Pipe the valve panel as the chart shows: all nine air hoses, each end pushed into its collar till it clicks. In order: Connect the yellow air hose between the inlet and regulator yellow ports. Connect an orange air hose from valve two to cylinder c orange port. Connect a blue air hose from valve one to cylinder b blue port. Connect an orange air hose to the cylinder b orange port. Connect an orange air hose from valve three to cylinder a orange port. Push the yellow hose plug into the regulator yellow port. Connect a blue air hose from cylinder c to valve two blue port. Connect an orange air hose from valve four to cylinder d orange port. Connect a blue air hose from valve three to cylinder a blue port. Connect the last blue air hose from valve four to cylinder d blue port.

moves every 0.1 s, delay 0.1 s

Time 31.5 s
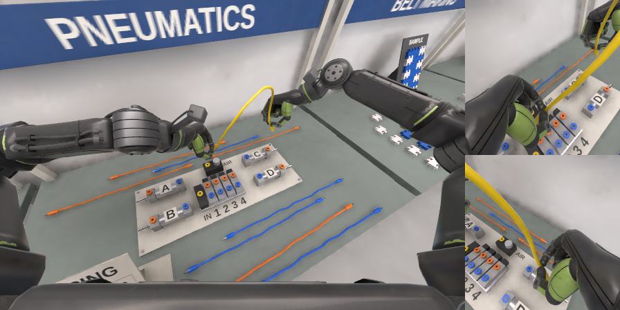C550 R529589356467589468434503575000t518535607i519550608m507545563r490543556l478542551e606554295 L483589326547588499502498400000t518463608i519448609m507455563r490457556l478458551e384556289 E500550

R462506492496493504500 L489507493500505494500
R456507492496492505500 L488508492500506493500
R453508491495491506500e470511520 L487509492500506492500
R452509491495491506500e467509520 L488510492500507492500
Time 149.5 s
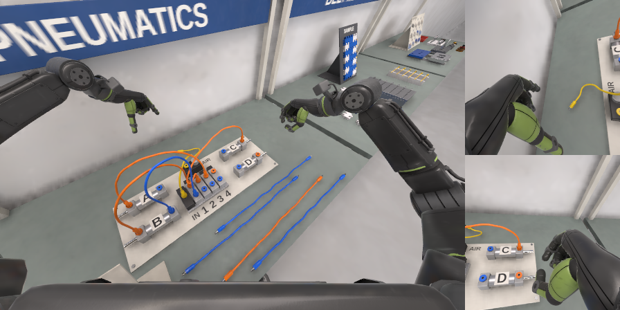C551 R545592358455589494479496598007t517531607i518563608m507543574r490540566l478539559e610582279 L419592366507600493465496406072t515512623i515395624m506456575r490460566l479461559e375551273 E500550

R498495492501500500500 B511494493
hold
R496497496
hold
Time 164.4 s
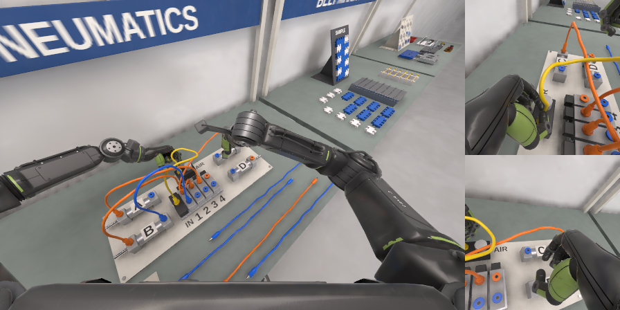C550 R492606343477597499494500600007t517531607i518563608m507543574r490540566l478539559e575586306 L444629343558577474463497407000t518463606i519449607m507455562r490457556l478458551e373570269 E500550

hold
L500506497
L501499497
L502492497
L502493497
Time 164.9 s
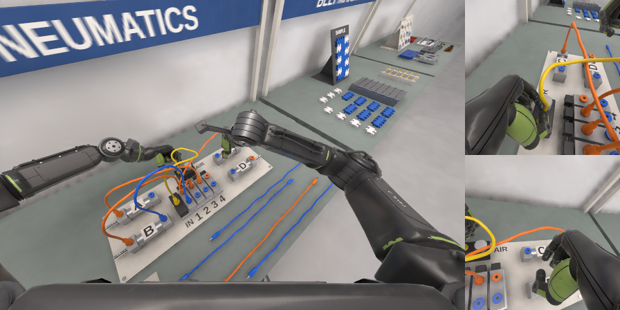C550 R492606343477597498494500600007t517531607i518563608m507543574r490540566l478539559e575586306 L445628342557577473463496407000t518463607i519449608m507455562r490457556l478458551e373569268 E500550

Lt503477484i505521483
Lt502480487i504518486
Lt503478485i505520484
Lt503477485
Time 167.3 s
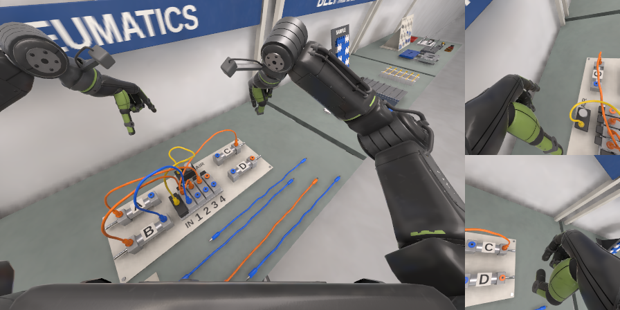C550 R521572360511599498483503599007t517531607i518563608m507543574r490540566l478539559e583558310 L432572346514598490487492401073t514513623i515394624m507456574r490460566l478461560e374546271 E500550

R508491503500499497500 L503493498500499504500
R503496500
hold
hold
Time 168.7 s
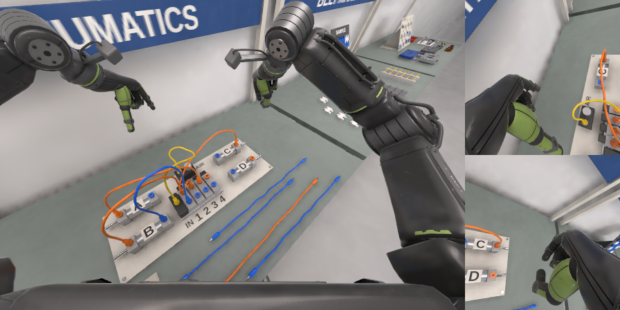C550 R523571361514599498482504598007t517531607i518563608m507543574r490540566l478539559e584556309 L433571346511599490488491401073t514513623i515394624m507456574r490460566l478461560e375545272 E500550

B488477515
B484468521
B480459526
B476452530
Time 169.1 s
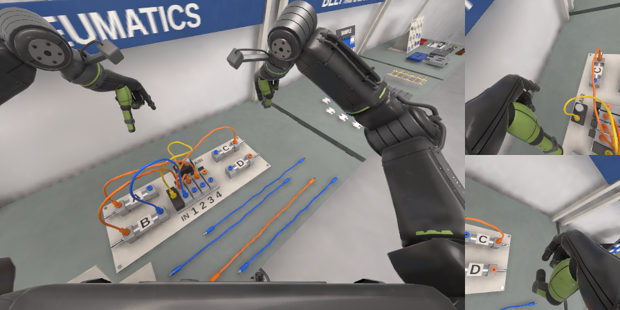C551 R524570360514599498483504598007t517531607i518563608m507543574r490540566l478539559e585556309 L434571345511599490488491401073t514513623i515394624m507456574r490460566l478461560e376545273 E500550

B473446534
B472442537
B471440538
B470439539
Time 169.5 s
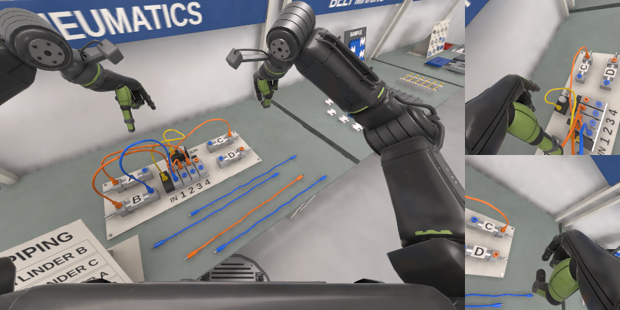C550 R523570361514599498482504598007t517531607i518563608m507543574r490540566l478539559e583556310 L433571346511599490488491401073t514513623i515394624m507456574r490460566l478461560e375545273 E500550

B470439539
B472441537
B474445534
B475450532
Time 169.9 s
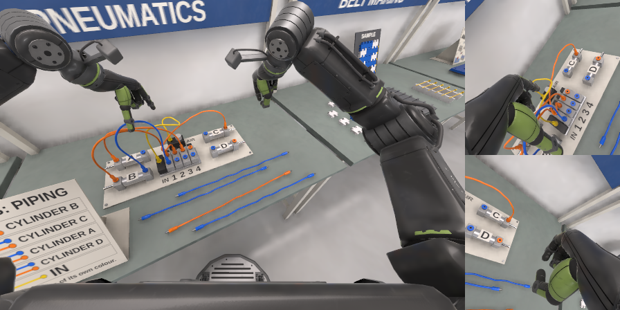C550 R523570361513599499482504598007t517531607i518563608m507543574r490540566l478539559e582556311 L432571346511599490488491401073t514513623i515394624m507456574r490460566l478461560e374545274 E500550

B478457528
B482465523
B486473518
B491482512
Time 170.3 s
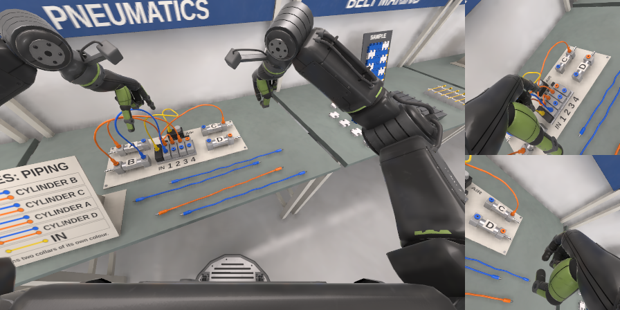C550 R523570361513599499482504598007t517531607i518563608m507543574r490540566l478539559e581556311 L432570346511599490488491401073t514513623i515394624m507456574r490460566l478461560e374545274 E500550

L497500500500500500500 B496491505
hold
hold
L499499498
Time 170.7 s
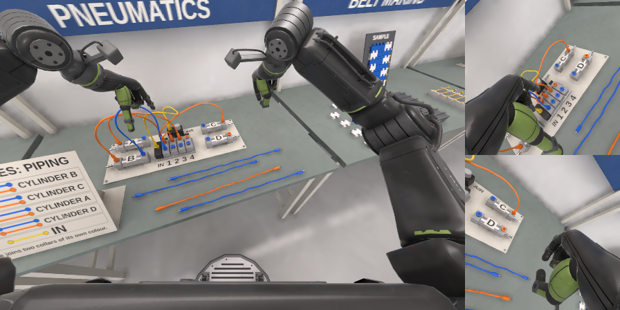C550 R523571361514599498482504598007t517531607i518563608m507543574r490540566l478539559e583556310 L432571346511599490488491401073t514513623i515394624m507456574r490460566l478461560e375545273 E500550

hold
hold
hold
hold
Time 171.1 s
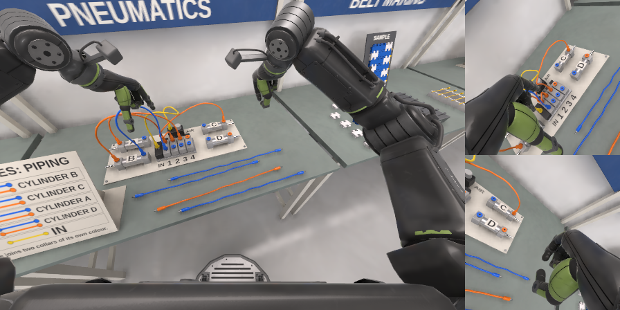C550 R523570361514599499482504598007t517531607i518563608m507543574r490540566l478539559e583556310 L433571346511599490488491401073t514513623i515394624m507456574r490460566l478461560e375545273 E500550

hold
hold
R507501503500499498500 L502502498500499503500t500496501i500503501
R514505507501498496500 L505505497500497507500t500488502i500512502
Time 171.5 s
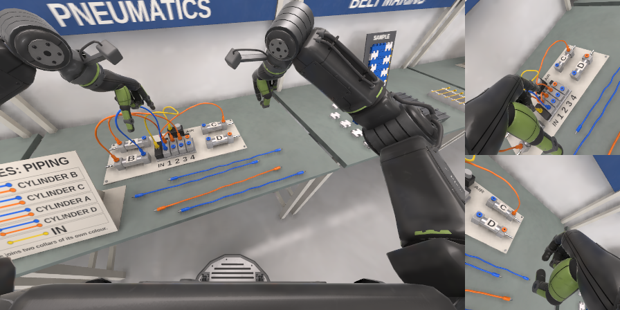C550 R524571361515599498482504598007t517531607i518563608m507543574r490540566l478539559e583556310 L433571346509599490489491401071t514512623i515395624m507456574r490460566l478461560e375545273 E500550

R520512511501497494500 L507510496500496511500
R524518513501497492500 L508516496500495513500t501488499i500513497
R527524516501496490500 L508523496500494515500t500490494i500511491
R527529517502495490500 L507529496499493517500t500490490i500513484
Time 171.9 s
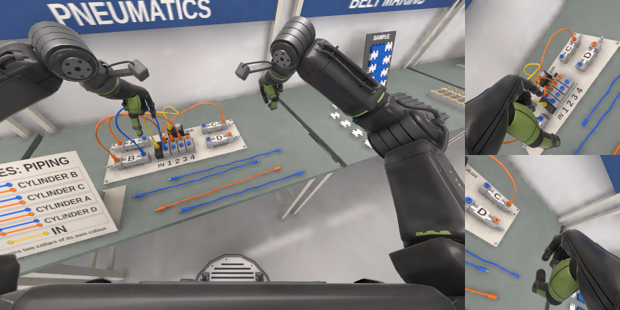C550 R534578368526597500478506597007t517531607i518563608m507543574r490540566l478539559e587558308 L434578345492599490498490401046t515496623i515413622m507456574r490460566l478461560e378544279 E500550

R527535517502495490500 L507534496499493517500t501488484i501511486
R527539516502495490500 L507538496498493517500t501489487i501510491
R525542514502496490500 L507541496497494516500t501488492i501510497e521505526
R521544512503495491500 L506544497497494515500t501490497i502511499
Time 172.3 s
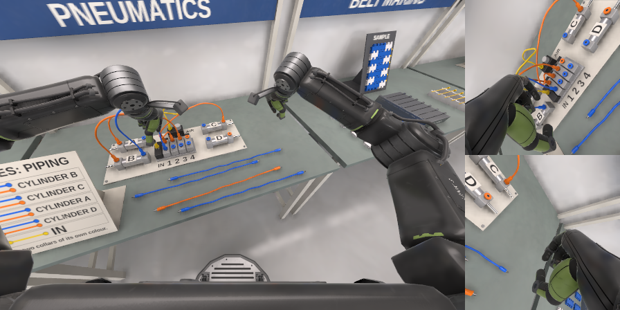C550 R545595375540591505472507596007t517531607i518563608m507543574r490540566l478539559e592565305 L436595343469594484511487401025t516482607i516427608m507456574r490460566l478461560e386546289 E500550

R518547510503495492500e507517493 L505547497498494513500t501488499i501510500
R516548508502496493500 L504549497497494512500t501492499i501505500
R513549507502496494500 L503549498497495510500i500503500
R510550505502496495500e499513497 L502548498498495509500t500499500e523522517
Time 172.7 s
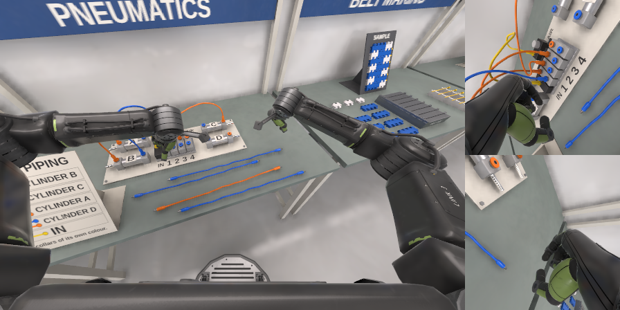C550 R552612379549587510467508594007t517531607i518563608m507543574r490540566l478539559e594571302 L437613343456587478521486403010t517471606i518436608m507456574r490460566l478461560e393551297 E500550

R507546502502497496500e497519495 L502545498498496507500t500501498i501507497m500500499r500500499l500500499e520521514
R505539501502498497500 L501540499499497505500t500501500i500501500m499500500r500499500l501500500e517520510
R502532499501498498500 L500532499499498503500t501496498i501505498r500500499
R501522499 L500522499t501488496i502509496m500500497r500500497l501499498
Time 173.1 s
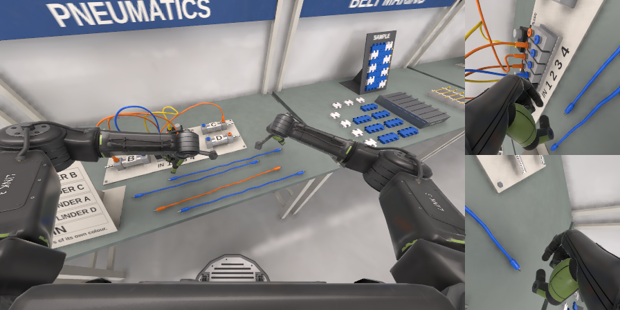C550 R555633381554583513464509593007t517531607i518563608m507543574r490540566l478539559e593580300 L437633342449581472528486405007t518470606i518440607m506456574r490460566l479461559e403562303 E500550

R500511499 L500512498t500498500i500501500m500500501r500501500l500499500
Lt500502502i499495502r500500501l500500501
R499498499 Lm500500502
hold
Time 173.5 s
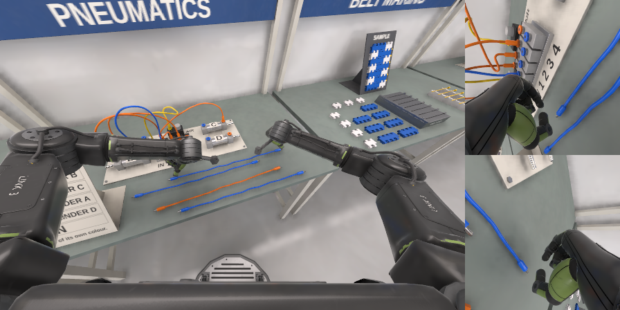C550 R555637381554583514463508593007t517531607i518563608m507543574r490540566l478539559e592582299 L437636342449581472528486405005t518468606i518439607m506456574r490460566l479461560e403564303 E500550

hold
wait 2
R499498499 L499499499
hold
L499499499
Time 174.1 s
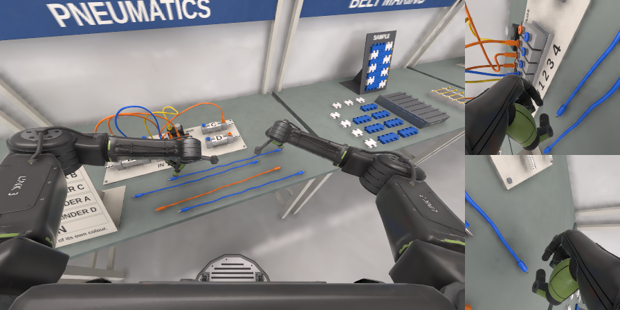C550 R555636381554583514463508593007t517531607i518563608m507543574r490540566l478539559e592582299 L437636342449581472528486405006t518468606i518438607m506456574r490460566l479461560e403564303 E500550

hold
hold
R499507499 L500507499500499501500
R498516499500501499500 L501516500
R498524499 L501523500500499500500
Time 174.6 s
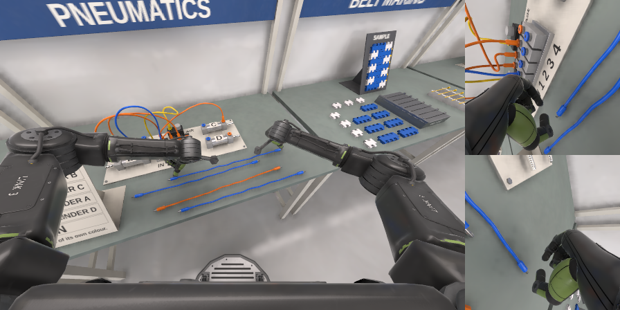C550 R554639381554583514463508593007t517531607i518563608m507543574r490540566l478539559e591584300 L437639342448581472529486405006t518468606i518438607m506456574r490460566l479461560e404566304 E500550

R498526499501501500500 L500525500500498500500
R499524499501501500500 L500524499
R499519498 L501519498
R500509499 L500509498
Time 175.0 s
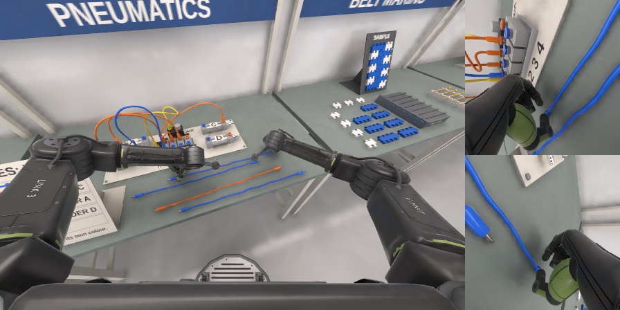C550 R554648381555583513465508593007t517531607i518563608m507543574r490540566l478539559e588588299 L437648342449581470531485406006t518468606i518438607m506456574r490460566l479461560e407571304 E500550

L500502499
Li500499501
R500500499
Rt500505500i500495500 Lt499495500i500503501
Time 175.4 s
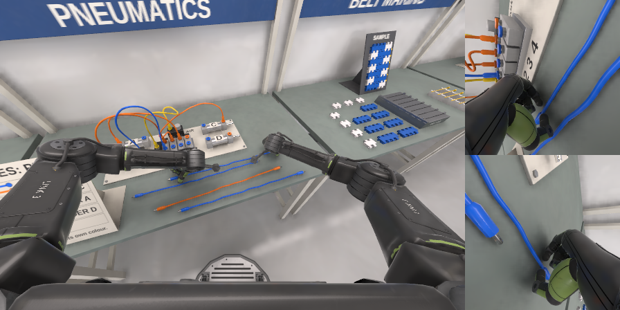C550 R554651381555583514465508593007t517531607i518563608m507543574r490540566l478539559e587589299 L437650343449581471531486406006t518468606i518438607m506456574r490460566l479461560e407573304 E500550

hold
Li500504501
Ri500495500 Lt500498500i500504501
Rt500501500 Li500504501
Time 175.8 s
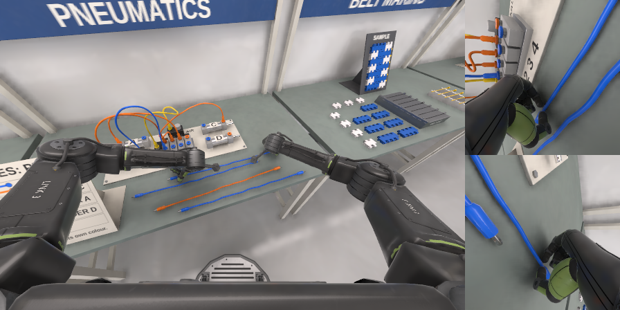C550 R554651381555583514465508593000t517536607i518558608m507543574r490540566l478539559e587589299 L437650343449581471531486406000t517464606i518442607m506457574r490460566l479461560e407572304 E500550

Rt500501499i500495500 Lt500499500i500504500
Rt500497500i500495500 Lt500503500i500505500
Ri501495500 Li501505500
Ri501495500
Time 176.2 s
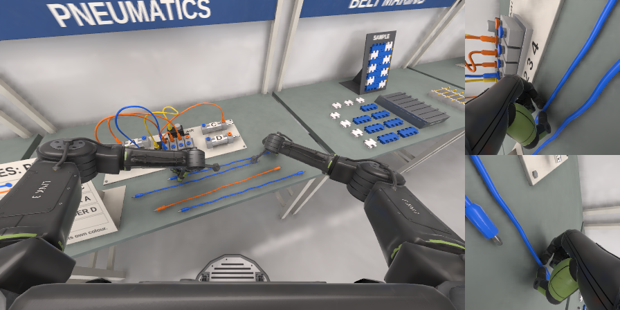C550 R554651381554583514465508593000t518534607i519553608m507543574r490540566l478539559e587589299 L437650343449581471531486406000t517465606i519446608m506457574r490460566l479461560e407572304 E500550

Ri501495499 Li500504500
Rt500501499i500499499 Li500504499
Rt501511495i502492494m500500498r500500499l501501499 Li500504499
Rt502520489i504484488m500500497r500500497l501501498 Lt501495498i501504498
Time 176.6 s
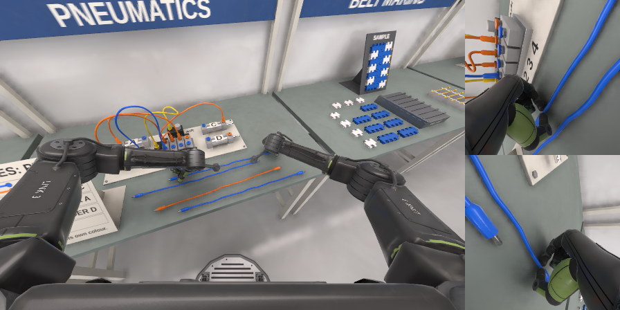C550 R554651381555583514465508593000t518534606i519551607m507544574r490540566l479539559e587589299 L437650343449581471531486406000t517467606i519449608m506457574r490460566l479461560e407572304 E500550

Rt503525484i505480483m500500497l501501497 Lt502485493i503511492m500500498r500500498l500500498
Rm500500497r500500497 Lt503477486i505518485m500500497r500500497
Ri505479483m500500497r500500497l500500498 Lt503476484i505520483m500500497l501500497
Rm500500497r500500497l500500498 Li505521483m500500497r500500497
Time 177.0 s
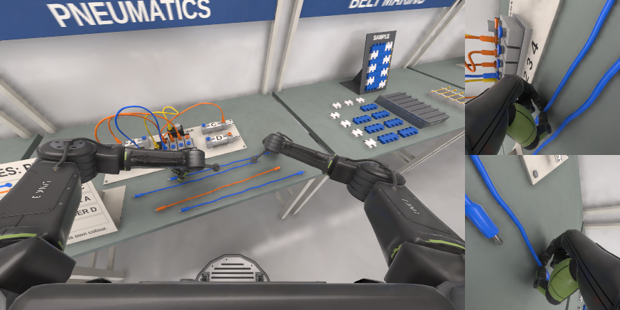C550 R554651381555583514465508593000t518536606i519551607m507544570r490540562l479540556e587589299 L437650343449581471531486406000t518464606i519449607m506456571r490460563l479461558e407572304 E500550

Rt503524484m500500497r500500497l500500498 Lm500500497r500500497l501499497
Rm500500497r500500497l500501498 Lt503476484m500500497
Rt503524483i505478482m500500497l500501498 Li505521482m500500497r500500497l500500498
R500498499499500501500m500500497r500501498l500501498 L500499498500500499500t503476483i505522482m500500497l500500498e501497501
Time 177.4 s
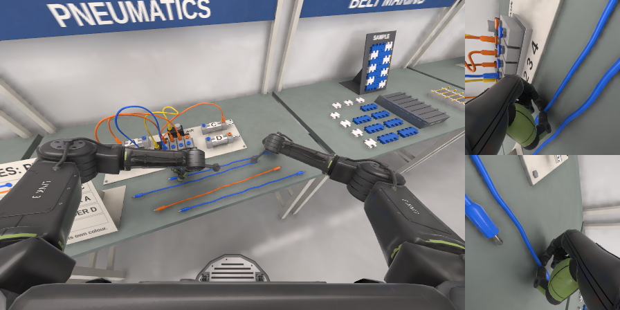C550 R554651381555583514465508593000t518536606i519551608m507544567r490540559l479540553e587589299 L437650343449581471531486406000t518464607i519449608m506456568r490460561l479460555e407572304 E500550

R500494499499500502500m500500497l500501498 L501495498501500498500m500500497r500499497l500500498
R500487498499501504500m500501498r500501499 L501487498502499496500t504475482i506522481m500500497l500499498
R499477498498501507500t503522486i505480485m500501498r499501498e508488502 L502477500503498493500t503476483i505521481r500499498l500499498
R497469498497501510500t502518489i504484488m500501498l500501498e511483502 L503469499504498490500t503477485i505520483m500499498
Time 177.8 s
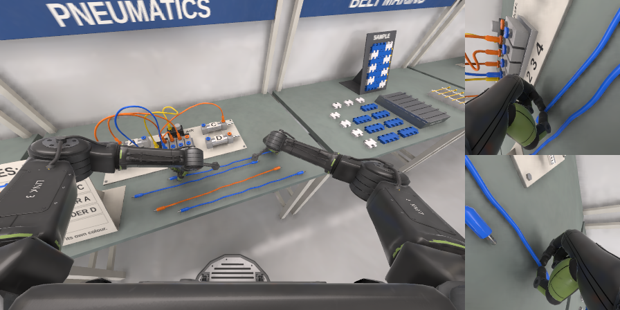C550 R553646380549586511465508593000t518536607i519551608m507545563r490541557l478542551e590586298 L438646342454585473531487406000t517464607i519449609m507456564r490459557l479459552e404569302 E500550

R496462498496501513500t501514492i503487491 L505463500505498487500t503481489i504517487m500499498r499499498l500499498
R496459497495501515500t501513493r500501499l500500499 L506459500506498485500t502486492i503513490m500499498
R496456498494500516500t501515492r500502500 L508457501507497484500t502484490i503515489m500499499l500499499
R496456498494500517500t501514492i503488491l500500501 L509457501507497484500t502486491i503513490r500498499e482482487
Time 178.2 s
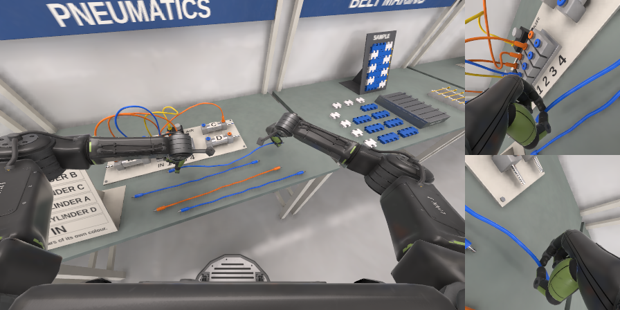C550 R551632380533594506465507593000t518536607i519551608m507545562r490542555l478542550e594581298 L441632343471593479531489406000t517464608i519449609m507455562r490458556l478458551e396564299 E500550

R496458498494500517500 L511459500507497484500r500498500
R496458499494500517500m500500501 L512459500507497484500
R497459500494500517500 L513460500507497484500t502486492
R497460500494499516500 L514461500507496485500
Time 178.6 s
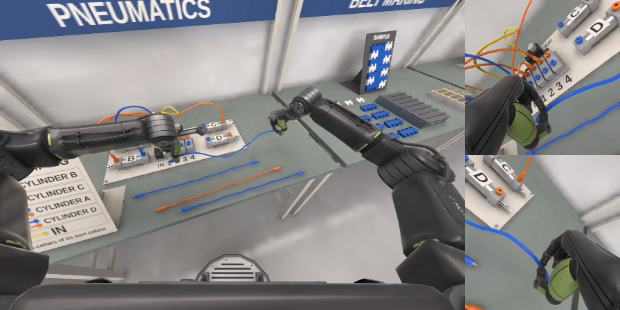C550 R548612380505600497463505593000t518536607i519551608m507545562r490543556l478542551e599574298 L447612344498599490533492406000t517464608i519449609m507455562r490457556l478458550e387557291 E500550

R498462499494498516500 L515462500507496485500
R498463500494498516500 L516463500507496484500e494490493
R499465501494498516500e497489505 L518464500507496484500
R500466502494497516500 L520466499507495485500
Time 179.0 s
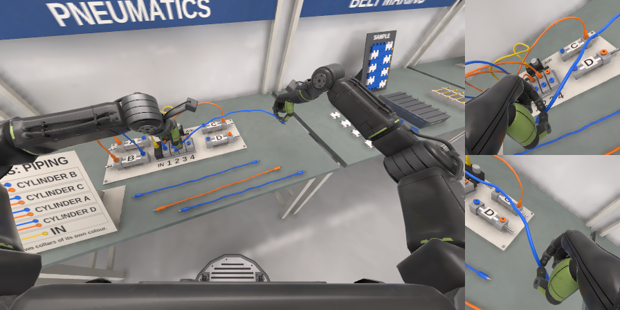C550 R546596380482598488459504591000t518536607i519551608m507545563r490543556l478542551e599569299 L455596345521598501537493407000t517464608i519450609m507455562r490457556l478458550e385552288 E500550

R501468502494497515500 L521469499508495486500
R501475502494497513500 L520476498507496488500
R502479503495497511500 L518480498506496490500
R502484502496497508500 L515485498504496492500
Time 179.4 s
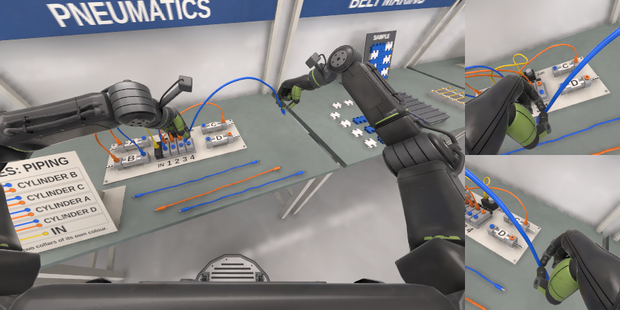C550 R546585381464591479454502589000t518536607i519551608m507545563r490543556l478542551e596566302 L464586346537592513543496410000t517464608i519450609m507455562r490457556l478458550e385551289 E500550

R502490501498498505500 L511490499503497494500
R500495500499499502500
L501498498
hold
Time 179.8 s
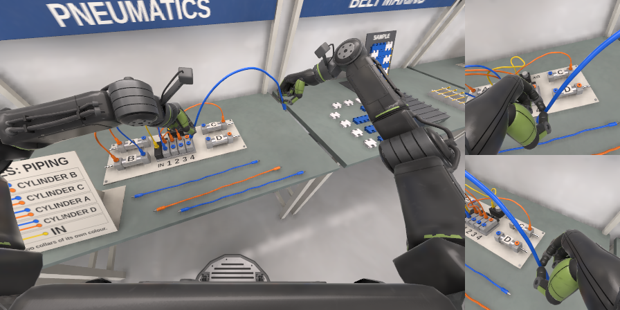C550 R546583381460588476452502588000t518536607i519551608m507545563r490543556l478542551e594565303 L467583346542589517545496411000t517464608i519450609m507455562r490457556l478458550e386551290 E500550

hold
L500499499
hold
R501499498
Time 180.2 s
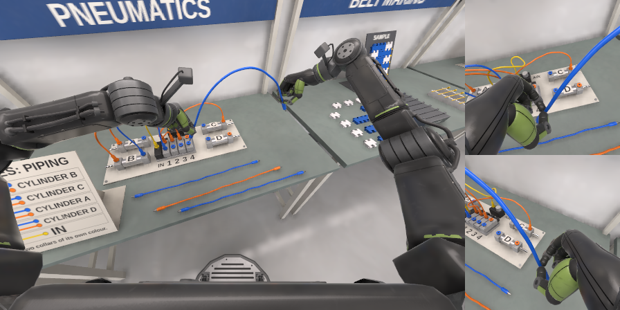C550 R546583381460588476452503588000t518536607i519551608m507545563r490543556l478542551e594565303 L467583346542589517545496411000t517464608i519450609m507455562r490457556l478458550e386551290 E500550

hold
R500499498
hold
hold
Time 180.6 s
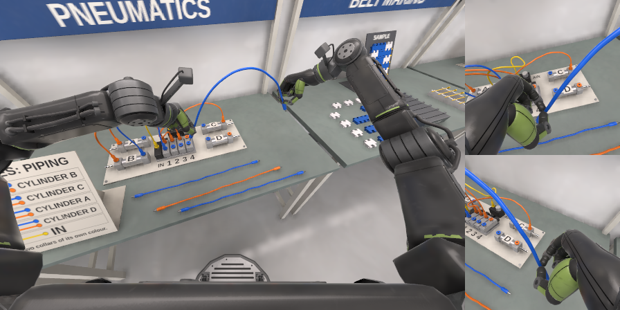C550 R546583381460589476452503588000t518536607i519551608m507545563r490543556l478542551e594565303 L467583346542589517545496411000t517464608i519450609m507455562r490457556l478458550e386551290 E500550

hold
hold
hold
B502497505
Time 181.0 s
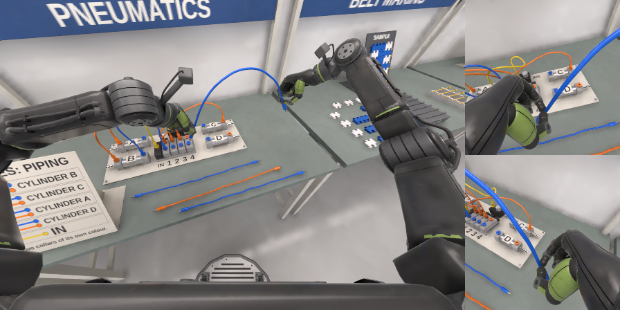C550 R546583381460589476452503588000t518536607i519551608m507545563r490543556l478542551e594565303 L467583346542589517545496411000t517464608i519450609m507455562r490457556l478458550e386551290 E500550

B506491515
B511484527
B515477538
B519471547
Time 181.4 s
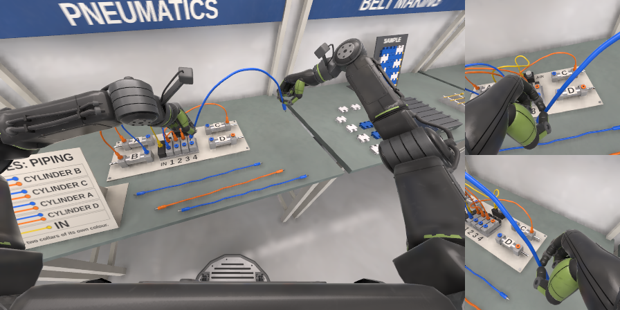C550 R547583382460589476452503588000t518536607i519551608m507545563r490543556l478542551e595565304 L468583346542589517545496411000t517464608i519450609m507455562r490457556l478458550e388551292 E500550

B523466556
B527462563
B530459570
B532457575
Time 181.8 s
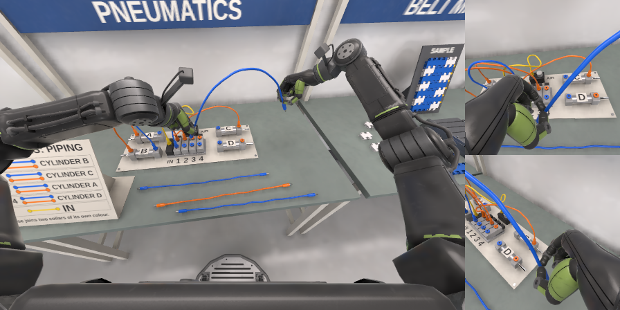C550 R546583382460589476452502588000t518536607i519551608m507545563r490543556l478542551e594565304 L467583346542589517545496411000t517464608i519450609m507455562r490457556l478458550e386551291 E500550

B534454579
B535453581
B535453581
B534454579
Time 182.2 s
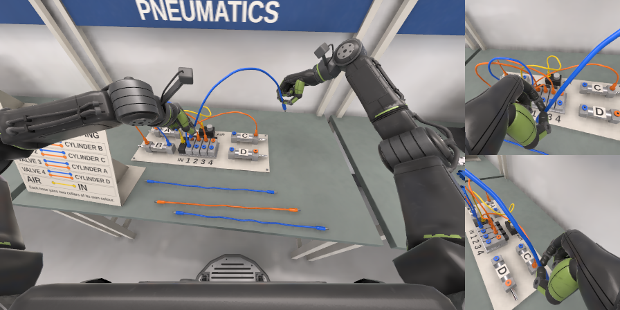C550 R546583382460588476452503588000t518536607i519551608m507545563r490543556l478542551e593565304 L467583346542589517545496411000t517464608i519450609m507455562r490457556l478458550e386551291 E500550

B532455576
B530458572
B528461566
B525465558
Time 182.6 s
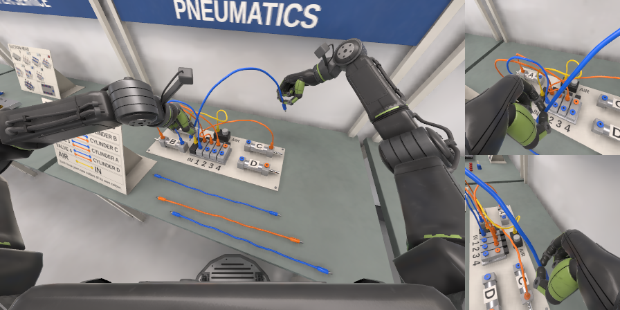C550 R546583381460588476452503588000t518536607i519551608m507545563r490543556l478542551e593565303 L467583346542589517545496411000t517464608i519450609m507455562r490457556l478458550e386551290 E500550

B521470550
B517476541
B512482530
B507489519
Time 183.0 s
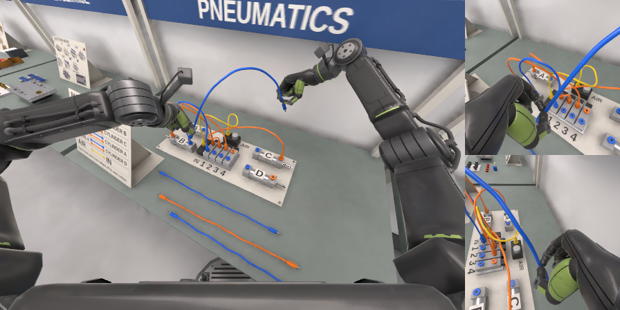C551 R546583381460588476452503588000t518536607i519551608m507545563r490543556l478542551e593565302 L467583345542589517545496411000t517464608i519450609m507455562r490457556l478458550e385551289 E500550

B503495509
hold
hold
hold
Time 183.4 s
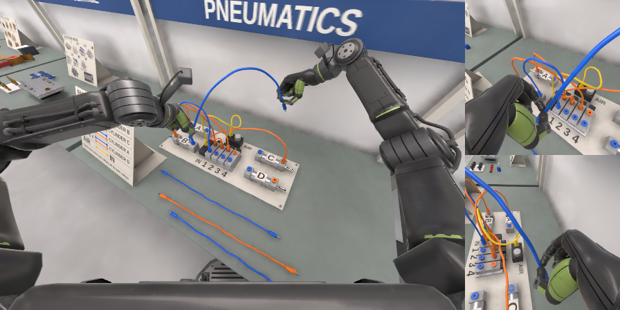C550 R546583381460589476452502588000t518536607i519551608m507545563r490543556l478542551e594565303 L467583345542589517545496411000t517464608i519450609m507455562r490457556l478458550e386551290 E500550

hold
hold
hold
hold
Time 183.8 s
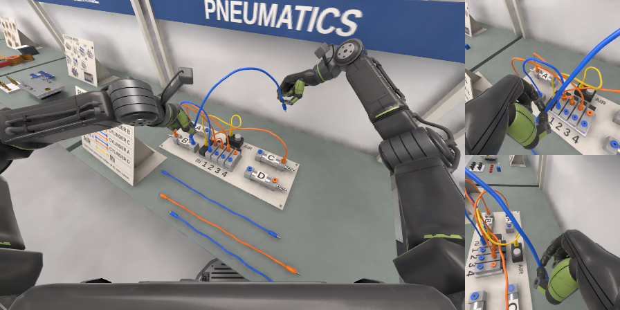C550 R546583381460588476452503588000t518536607i519551608m507545563r490543556l478542551e594565303 L467583346542589517545496411000t517464608i519450609m507455562r490457556l478458550e386551290 E500550

hold
hold
hold
R501505500499499503500 L506505499502499497500
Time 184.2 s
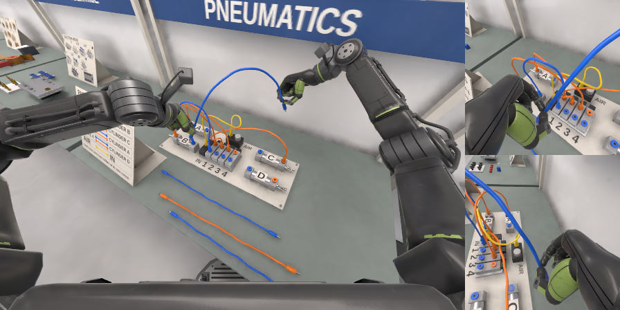C550 R546583381460589476452503588000t518536607i519551608m507545563r490543556l478542551e594565303 L467583346542589517545496411000t517464608i519450609m507455562r490457556l478458550e386551290 E500550

R501513501497497506500 L513512498504497494500
R500522501495495508500 L518521497505495492500
R498527500495494510500 L521526498506494491500
R495530496494494512500 L524530498508493489500
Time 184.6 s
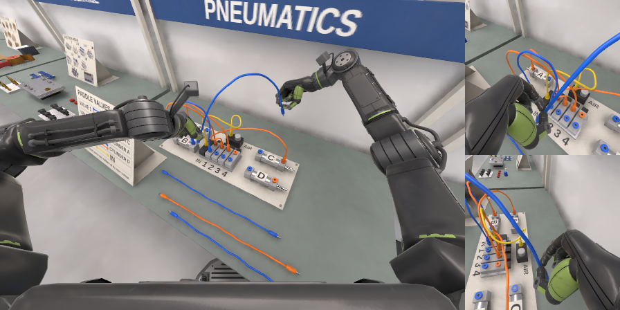C550 R546590382454583469448502585000t518536607i519551608m507545563r490543556l478542551e591567304 L473590346548584524549497413000t517464608i519450609m507455562r490457556l478458550e388555292 E500550

R491531492492493513500t501516491i503486490 L524531497510492488500
R485529485492492512500t502518489i504484488 L522530497510491488500t502484491i503514490m500500501e517534508
R478525479492493511500t502521487i504482486 L518528498510491489500t502486492i503513491e517532506
R475520475494494509500t502520487 L512522499508493491500e512527502
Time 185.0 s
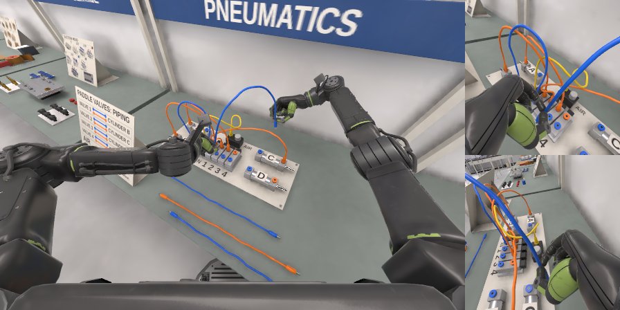C550 R539604376443568454438501578000t518536607i519551608m507545563r490543556l478542551e583576306 L484604346558569544560500420000t517464608i519450609m507455563r490457556l478458550e396572297 E500550

R475515475495495507500t501515491i503486490m500500499r500500499l500500499 L506515499506495494500i503513490e509520500
R480511479t501513493i503488492 L502509499504496497500
R485508484499499502500l501500500 L500506499
R492504491 L500502499501499499500
